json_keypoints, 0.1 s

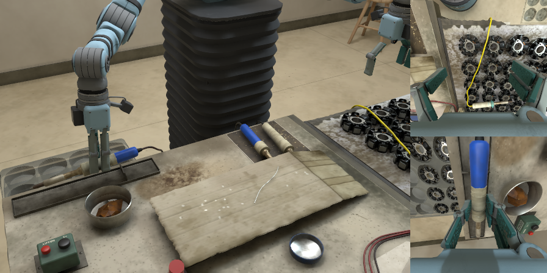R 439 -550 68, 12 -13 -98, 99 -1 12, 30. L 553 211 186, 0 0 -100, 0 100 0, 120. Camera 1188 -651 627, -73 37 -57, 45 89 0
{"right": {"points": [424.4, -534.8, 186.3, 414.2, -549.7, 65.1, 463.6, -550.0, 71.2]}, "left": {"points": [553.5, 211.4, 305.7, 553.4, 281.5, 185.8, 553.4, 141.5, 185.7]}}

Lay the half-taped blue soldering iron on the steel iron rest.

{"right": {"points": [424.5, -534.6, 186.8, 421.8, -549.6, 66.6, 456.3, -549.8, 70.8]}, "left": {"points": [553.3, 211.7, 305.7, 553.2, 281.7, 185.8, 553.2, 141.7, 185.7]}}
